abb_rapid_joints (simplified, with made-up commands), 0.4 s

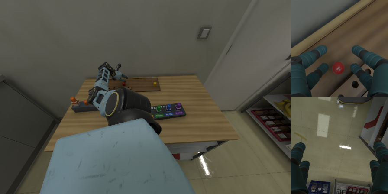R joints 128 50 -117 116 -67 83 149, 411 -180 274, 0 0 -100, 0 100 0, 112, tips 19 -66 131, 19 66 131, -19 66 131, -19 -66 131. L joints -42 42 84 53 78 -64 37, 80 830 81, 52 38 -77, 60 -80 1, 41, tips 19 28 131, 19 -29 131, -19 -28 131, -19 28 131. Torso joints 719. Base. Head 74 47. Camera 73 79 619, 18 65 -74, 96 -27 0
T_ROB_R: MoveAbsJ [128.4,49.8,-117.1,116.0,-66.9,83.2,149.0], v10, fine, tool0;
T_ROB_R: g_MoveTo 111.7;
T_ROB_R: Set_thumb [18.6,-65.8,131.2];
T_ROB_R: Set_index [18.6,65.7,131.2];
T_ROB_R: Set_middle [-18.6,65.7,131.2];
T_ROB_R: Set_ring [-18.6,-65.7,131.2];
T_ROB_L: MoveAbsJ [-42.5,42.1,83.8,52.8,78.1,-64.1,36.5], v10, fine, tool0;
T_ROB_L: g_MoveTo 40.8;
T_ROB_L: Set_thumb [18.6,28.3,131.3];
T_ROB_L: Set_index [18.6,-28.8,130.9];
T_ROB_L: Set_middle [-18.6,-28.3,131.1];
T_ROB_L: Set_ring [-18.6,28.4,131.0];
Set_torso [719.2];
Set_base [0.0,0.0,0.0];
Set_head [74.2,47.2];

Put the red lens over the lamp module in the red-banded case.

T_ROB_R: MoveAbsJ [128.4,49.7,-117.1,116.0,-66.9,83.2,149.0], v10, fine, tool0;
T_ROB_L: MoveAbsJ [-41.6,42.4,83.0,51.5,77.5,-62.8,36.1], v20, fine, tool0;
T_ROB_L: Set_index [18.6,-28.8,130.8];
T_ROB_L: Set_middle [-18.6,-28.3,130.8];
T_ROB_L: Set_ring [-18.6,28.8,131.5];
Set_head [74.0,47.2];
